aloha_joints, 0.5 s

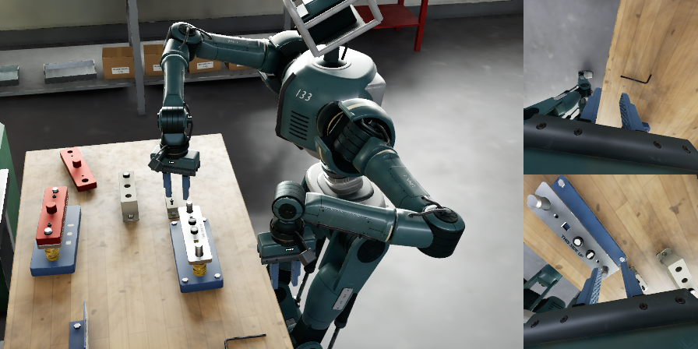R joints 107 5 -108 86 -71 76 17, 438 40 157, 0 -1 -100, 86 -52 0, 34. L joints 123 100 -114 124 -89 101 -71, 297 429 168, 0 -1 -100, 99 -11 0, 32. Torso joints 452. Base. Camera 703 1416 1154, -28 -78 -56, -95 32 2
[2.154, 1.753, -1.983, 2.169, -1.553, 1.762, -1.237, 0.29, 1.870, 0.088, -1.880, 1.499, -1.244, 1.331, 0.296, 0.31, 0.452, 0.000, 0.000, 0.000]

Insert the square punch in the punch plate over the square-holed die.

[2.154, 1.753, -1.983, 2.170, -1.553, 1.763, -1.236, 0.29, 1.828, 0.384, -1.936, 1.598, -1.335, 1.312, -0.036, 0.31, 0.452, 0.000, 0.000, 0.000]
